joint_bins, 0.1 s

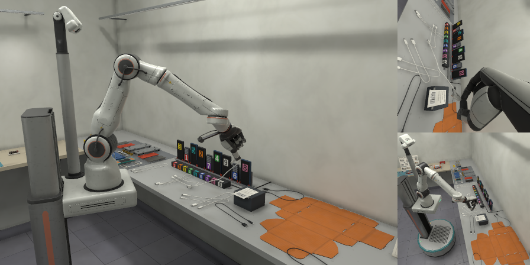R joints 21 16 109 -105 -52 50, 672 -89 1055, 48 -16 -86, 34 94 1, 0, tips 24 57 155, 27 74 157, 9 64 89, -14 61 80, -31 59 73. Torso joints 577. Base. Camera -6 -1375 1538, 34 91 -24, 94 -35 -1

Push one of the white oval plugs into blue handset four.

128 129 128 128 128 128 0 127 126 130 128 130 130 128 128 128 128 128 128 127 129 127 128 128 128 128
